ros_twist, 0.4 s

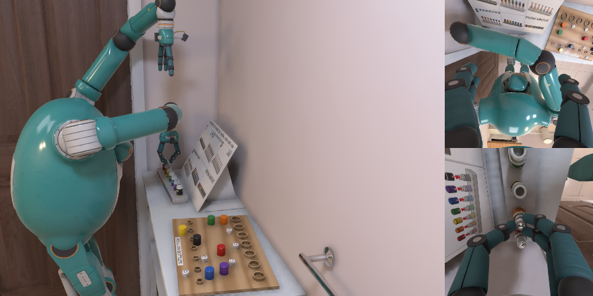R 380 197 91, -7 0 -100, -100 0 7, 7, tips 0 -12 145, 12 13 147, -12 10 146. L 340 -4 528, 0 0 -100, 0 -100 0, 126, tips 0 75 145, 12 -74 147, -12 -74 147. Base. Camera 30 -1487 723, 32 89 -32, 94 -33 3

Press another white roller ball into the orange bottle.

right_twist: {linear: {x: -0.001, y: 0.001, z: -0.025}, angular: {x: 0.00, y: 0.00, z: 0.00}}
right_gripper: {position: 0.000}
right_thumb: {thumb_x: 0.000, thumb_y: 0.005, thumb_z: -0.002}
right_index: {index_x: 0.000, index_y: -0.006, index_z: -0.003}
right_middle: {middle_x: 0.000, middle_y: -0.002, middle_z: -0.002}
left_twist: {linear: {x: 0.000, y: 0.000, z: 0.000}, angular: {x: 0.00, y: 0.00, z: 0.00}}
left_gripper: {position: 0.126}
left_thumb: {thumb_x: 0.000, thumb_y: 0.000, thumb_z: 0.000}
left_index: {index_x: 0.000, index_y: 0.000, index_z: 0.000}
left_middle: {middle_x: 0.000, middle_y: 0.000, middle_z: 0.000}
cmd_vel: {linear: {x: 0.000, y: 0.000}, angular: {z: 0.000}}
